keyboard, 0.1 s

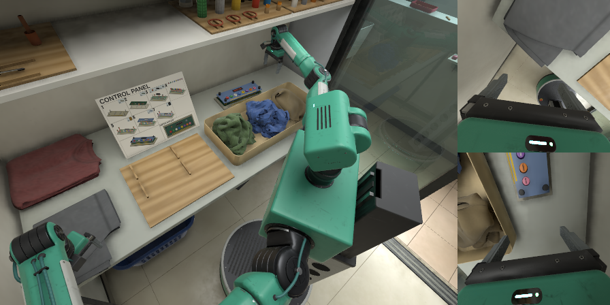R 315 738 1279, 1 100 0, -55 0 84, 110. L -379 731 141, -1 100 0, 41 0 91, 110. Base. Camera 1752, 5 78 62, 100 -6 0

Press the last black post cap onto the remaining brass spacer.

esc
